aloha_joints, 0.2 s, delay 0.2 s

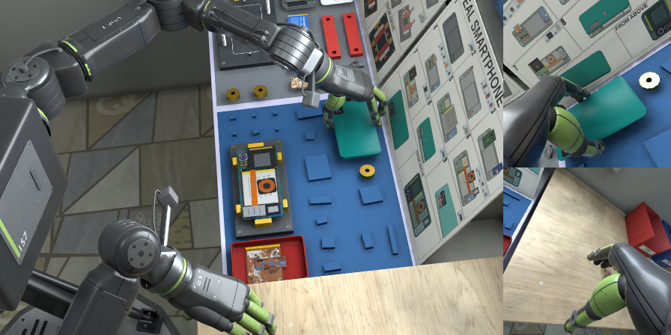R joints 100 43 -68 109 -108 98 -119, 491 -155 175, 0 0 -100, 100 0 0, 96, tips 15 -12 123, 21 106 124, 4 106 125, -13 107 122, -28 104 102. L joints 91 56 -85 87 62 -71 51, 603 365 31, 1 -1 -100, -96 -29 -1, 75, tips 15 -3 124, 24 -94 128, 6 -92 125, -10 -42 58, -21 -40 53. Torso joints 257. Base. Camera 740 -680 1264, -20 58 -79, 97 20 -9
[1.584, 0.985, -1.482, 1.517, 1.076, -1.231, 0.893, 0.78, 0.015, -0.003, 0.124, 0.024, -0.094, 0.128, 0.006, -0.092, 0.125, -0.010, -0.042, 0.058, -0.021, -0.040, 0.053, 1.746, 0.757, -1.194, 1.908, -1.878, 1.713, -2.074, 1.00, 0.015, -0.012, 0.123, 0.021, 0.106, 0.124, 0.004, 0.106, 0.125, -0.013, 0.107, 0.122, -0.028, 0.104, 0.102, 0.257, 0.000, 0.000, 0.000]

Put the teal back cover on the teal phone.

[1.662, 0.995, -1.498, 1.599, 1.105, -1.310, 0.938, 0.63, 0.015, -0.007, 0.124, 0.023, -0.097, 0.125, 0.006, -0.089, 0.125, -0.011, -0.042, 0.058, -0.021, -0.040, 0.053, 1.747, 0.757, -1.193, 1.908, -1.878, 1.714, -2.074, 1.00, 0.015, -0.012, 0.123, 0.021, 0.106, 0.124, 0.004, 0.106, 0.125, -0.013, 0.107, 0.122, -0.028, 0.104, 0.102, 0.257, 0.000, 0.000, 0.000]
